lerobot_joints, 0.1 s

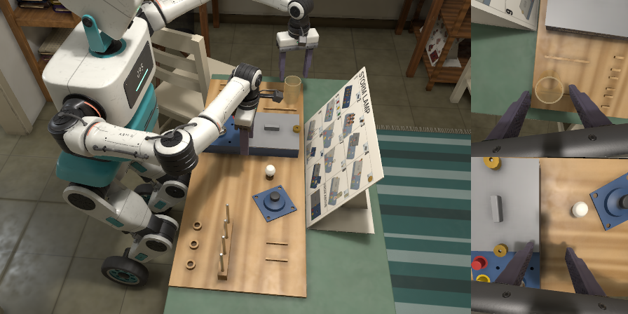R joints 100 15 -92 87 -81 91 -106, 462 -26 98, 0 0 -100, -3 -100 0, 62. L joints 108 38 -106 67 105 -90 -42, 571 297 122, 0 0 -100, -93 -36 0, 75. Torso joints 255. Base. Camera 604 -866 1049, -13 63 -77, 98 19 -2
{"right_j1.pos": 99.8, "right_j2.pos": 15.5, "right_j3.pos": -92.5, "right_j4.pos": 87.4, "right_j5.pos": -80.6, "right_j6.pos": 90.6, "right_j7.pos": -106.3, "right_grip.pos": 48, "left_j1.pos": 107.7, "left_j2.pos": 38.1, "left_j3.pos": -106.3, "left_j4.pos": 67.3, "left_j5.pos": 104.7, "left_j6.pos": -90.5, "left_j7.pos": -41.6, "left_grip.pos": 58, "t1.pos": 255.0, "forward.pos": 0.0, "left.pos": 0.0, "turn_left.pos": 0.0}

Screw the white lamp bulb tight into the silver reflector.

{"right_j1.pos": 98.5, "right_j2.pos": 17.0, "right_j3.pos": -93.0, "right_j4.pos": 78.7, "right_j5.pos": -81.9, "right_j6.pos": 91.0, "right_j7.pos": -116.6, "right_grip.pos": 48, "left_j1.pos": 107.7, "left_j2.pos": 38.2, "left_j3.pos": -106.3, "left_j4.pos": 67.3, "left_j5.pos": 104.8, "left_j6.pos": -90.5, "left_j7.pos": -41.6, "left_grip.pos": 58, "t1.pos": 255.0, "forward.pos": 0.0, "left.pos": 0.0, "turn_left.pos": 0.0}
